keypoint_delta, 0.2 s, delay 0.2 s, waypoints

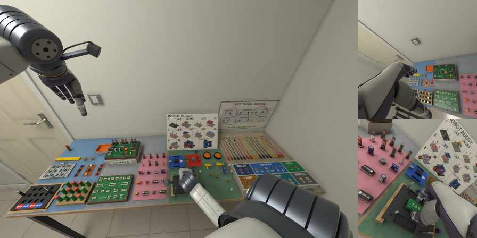R 22 727 375, 0 100 1, -8 -1 100, 11, tips 15 30 124, 15 66 125, 7 45 62, -10 43 55, -22 42 50. L -335 198 365, 0 100 0, 61 0 -80, 96, tips 15 12 123, 21 -106 124, 4 -106 125, -13 -107 122, -28 -104 102. Base. Camera 787, 0 57 82, 100 0 0

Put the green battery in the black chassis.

R500502500499500511501500489t501510498i501490497m500500500r500500500l501499501 L500500500 B500500500
